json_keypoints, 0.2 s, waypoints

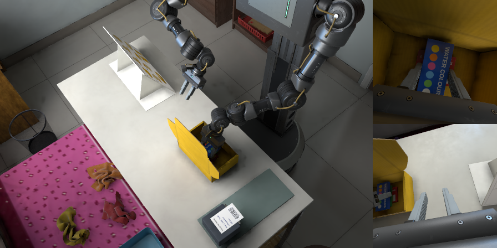R 461 -181 177, 64 -6 -76, -10 -100 0, 34. L 554 55 48, 38 -3 -93, -9 -100 0, 56. Base. Camera 1098 642 1522, -33 -43 -84, -72 69 -7
{"right": {"points": [384.4, -173.5, 268.4, 463.9, -154.0, 176.7, 458.8, -207.3, 176.6]}, "left": {"points": [509.3, 59.2, 158.7, 551.0, 17.8, 47.4, 557.7, 93.1, 47.6]}, "base": [0.0, 0.0, 0.000]}

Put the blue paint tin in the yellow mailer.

{"right": {"points": [383.9, -173.5, 268.5, 463.5, -154.1, 176.8, 458.4, -207.4, 176.7]}, "left": {"points": [508.4, 59.1, 155.5, 549.2, 11.5, 44.2, 557.8, 98.7, 44.5]}, "base": [0.0, 0.0, 0.001]}
